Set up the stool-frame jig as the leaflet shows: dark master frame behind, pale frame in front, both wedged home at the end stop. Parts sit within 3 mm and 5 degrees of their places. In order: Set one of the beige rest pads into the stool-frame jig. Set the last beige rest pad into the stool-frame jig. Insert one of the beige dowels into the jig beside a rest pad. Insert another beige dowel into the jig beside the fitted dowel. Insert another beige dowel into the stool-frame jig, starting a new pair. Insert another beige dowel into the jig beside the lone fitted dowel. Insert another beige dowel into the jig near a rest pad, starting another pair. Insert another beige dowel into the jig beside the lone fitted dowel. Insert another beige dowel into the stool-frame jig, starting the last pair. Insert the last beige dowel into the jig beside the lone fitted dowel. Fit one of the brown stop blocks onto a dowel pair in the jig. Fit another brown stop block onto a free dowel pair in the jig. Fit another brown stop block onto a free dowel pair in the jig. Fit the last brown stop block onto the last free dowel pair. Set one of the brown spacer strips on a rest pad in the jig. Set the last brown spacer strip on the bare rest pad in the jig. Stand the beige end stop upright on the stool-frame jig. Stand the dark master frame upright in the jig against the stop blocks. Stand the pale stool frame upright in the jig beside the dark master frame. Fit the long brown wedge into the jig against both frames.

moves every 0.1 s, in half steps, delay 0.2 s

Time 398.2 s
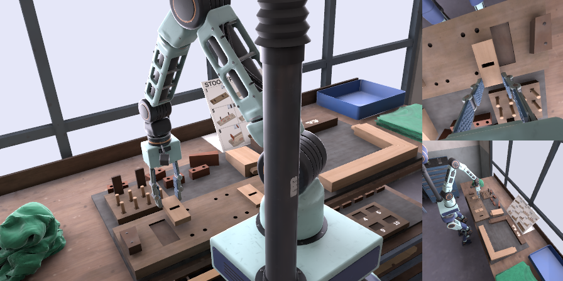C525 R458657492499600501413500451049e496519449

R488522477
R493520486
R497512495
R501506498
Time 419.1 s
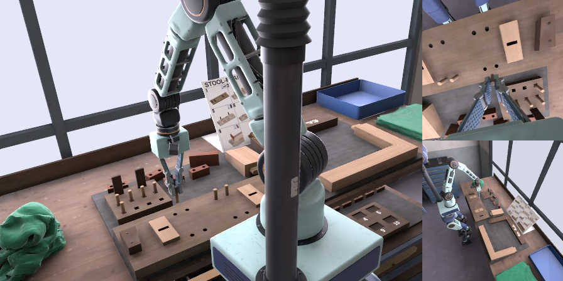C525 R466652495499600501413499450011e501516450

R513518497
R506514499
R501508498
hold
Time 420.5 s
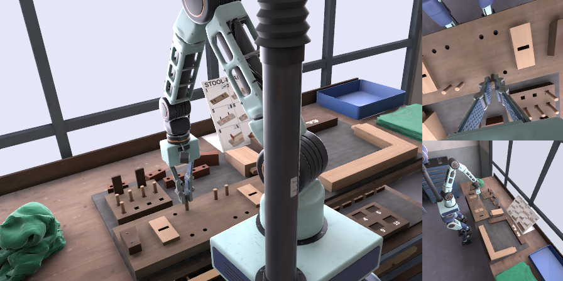C525 R471659494499600500413499451011e502517452

R500524500
R500516500
hold
hold
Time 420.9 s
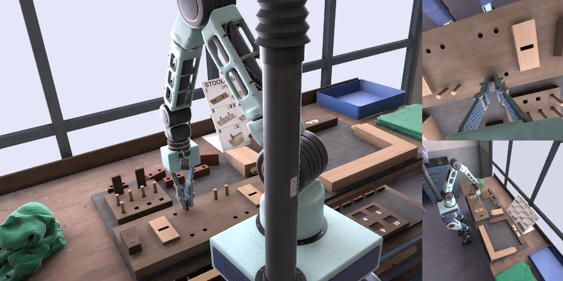C525 R471663494499600500413499451011e499520455

R500506500500500500510
hold
hold
hold
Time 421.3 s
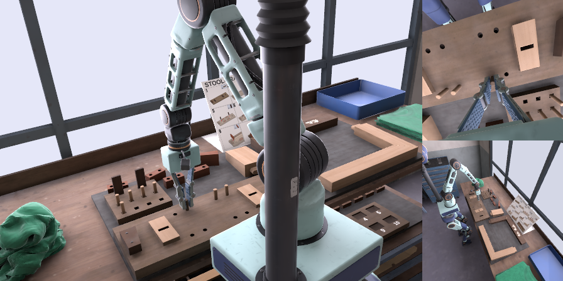C525 R471663494499600500413499451014e499520455

R500486500
R500468500
R496454499500500500507
R487452500
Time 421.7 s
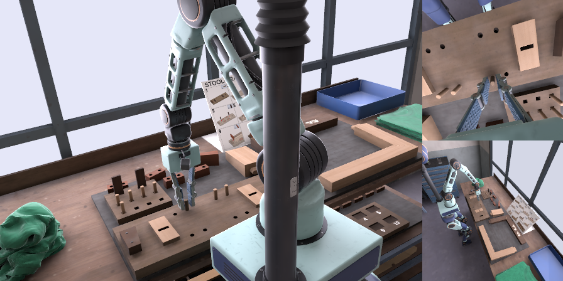C525 R471662494499600500413499451021e499520455

R463462504
R434484508
R408500507
R389502509
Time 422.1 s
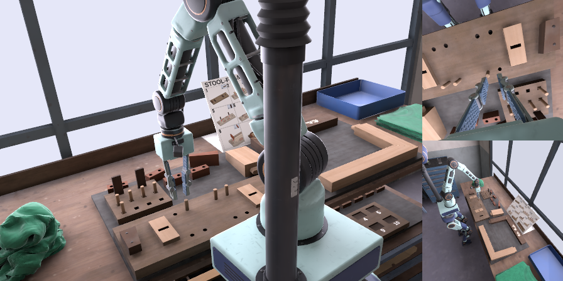C525 R465653494499600500413499451028e502516450

R383502510502500501500
R382502511
R389502509
R398502507e445544501
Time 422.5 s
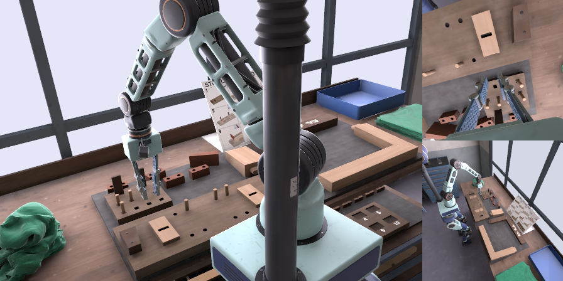C525 R445653496500600500413500451028e491523451

R422508506
R455520504
R480520502
hold
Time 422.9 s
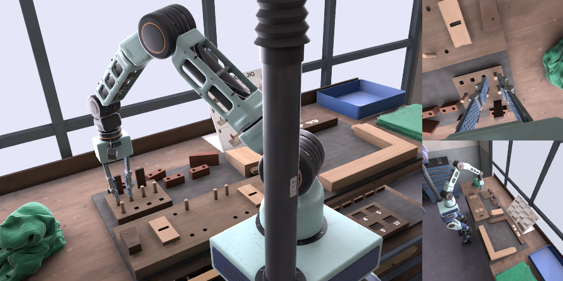C525 R422654498500600500413500451028e479533452

hold
R502500501
hold
hold
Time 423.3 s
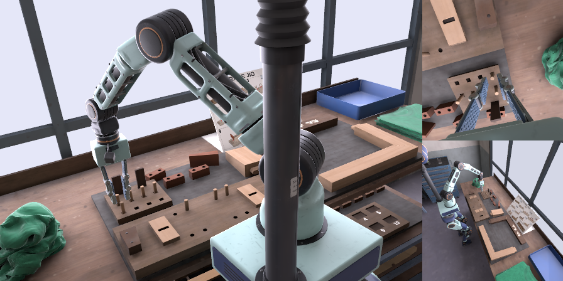C525 R421656498499600500413499451028e477535453

hold
R500516500
R500534500501498498500
R500540500
R500534500
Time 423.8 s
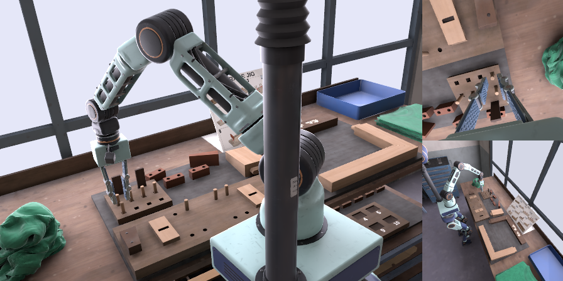C525 R421658498499600500413499451028e476535453

R502518501
hold
R500500500
R500500500500500500472
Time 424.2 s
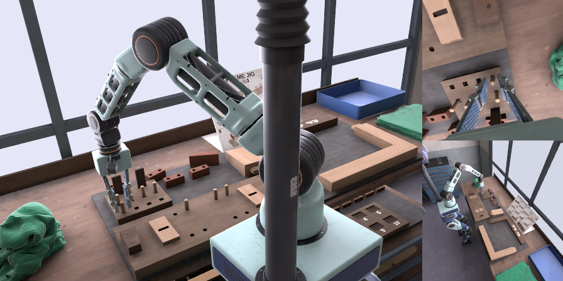C525 R421665498500600501413500450028e474539455

hold
hold
hold
hold
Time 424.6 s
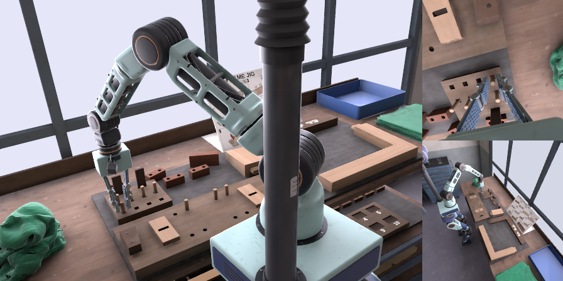C525 R421665498500600501413500450023e474539455

hold
hold
hold
R500478500
R504456498
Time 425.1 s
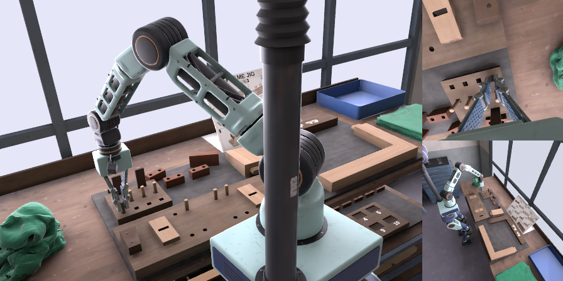C525 R421665498500600501413500450011e474539455

R522452495
R547464490
R579476482498502499500
R606482476
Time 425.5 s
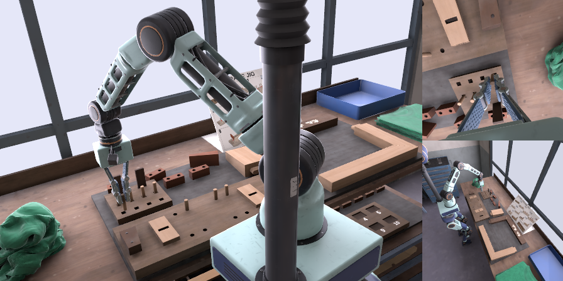C525 R424657497499600501413500450011e477534453

R619486471
R617486472
R594490477498500499500
R568496483
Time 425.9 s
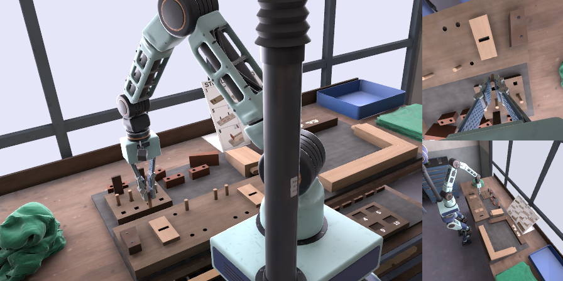C525 R444653493499600501413499451011e490522449

R545508490
R526518493
R514520496
R507514498
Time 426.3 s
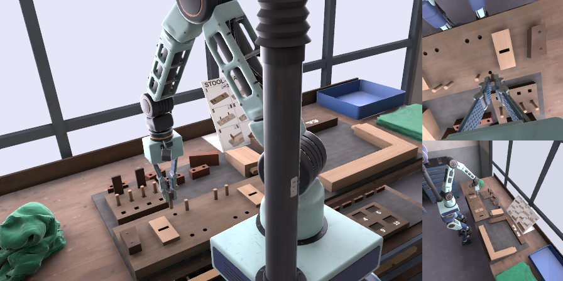C525 R461653489499600500413499451011e500516447

hold
R500502500
hold
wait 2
R497502503
